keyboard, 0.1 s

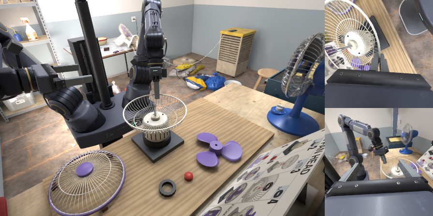R -262 213 523, 76 16 63, 64 1 -77, 110. L -38 386 660, 1 93 -36, -2 36 93, 4. Base. Camera 565, -2 56 83, 100 4 0

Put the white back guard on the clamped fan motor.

L> z26
